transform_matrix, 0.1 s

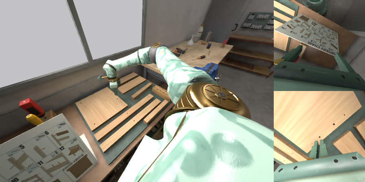R 538 -395 100, 1 1 -100, 73 -68 0, 6. L 494 176 402, 0 0 -100, 0 100 0, 110. Base. Head -56 42. Camera 127 -69 574, 41 -61 -67, -83 -56 0
right matrix: 0.681 0.732 0.012 0.538 0.732 -0.681 0.011 -0.395 0.016 0.002 -1.000 0.100; gripper: 0.006
left matrix: -1.000 -0.001 0.001 0.494 -0.001 1.000 -0.001 0.176 -0.001 -0.001 -1.000 0.402; gripper: 0.110
base: 0.000 0.000 0.000
head: -0.977 0.739

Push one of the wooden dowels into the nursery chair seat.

right matrix: 0.681 0.732 0.019 0.537 0.732 -0.681 0.016 -0.396 0.024 0.003 -1.000 0.095; gripper: 0.005
left matrix: -1.000 0.000 0.001 0.494 0.000 1.000 -0.001 0.176 -0.001 -0.001 -1.000 0.402
